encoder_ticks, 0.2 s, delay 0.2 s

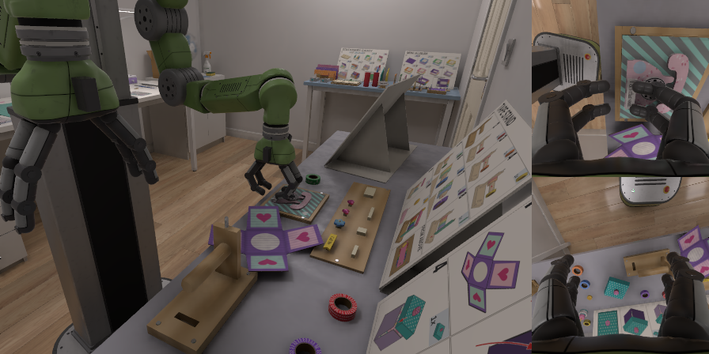R joints 6 -44 92 70 106 164 10, 397 -230 1006, 0 0 -100, 0 100 0, 126, tips 18 -74 147, 18 74 147, -18 74 147, -18 -74 147. L joints 1 -29 37 93 135 126 -35, 366 204 817, 0 0 -100, 98 18 0, 27, tips 18 22 131, 18 -21 131, -18 -21 131, -18 22 131. Torso joints 766. Base. Camera 770 -382 1186, -54 74 -41, 80 60 3
2116,1544,3099,2845,3251,3914,2159,126,18,-74,147,18,74,147,-18,74,147,-18,-74,147,2062,1717,2470,3109,3589,3482,1646,27,18,22,131,18,-21,131,-18,-21,131,-18,22,131,766,0,0,2048

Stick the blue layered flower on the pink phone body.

2116,1546,3099,2843,3251,3914,2159,126,18,-74,147,18,74,147,-18,74,147,-18,-74,147,2062,1795,2513,3032,3541,3559,1597,32,18,25,131,18,-24,131,-18,-24,131,-18,24,131,766,0,0,2048
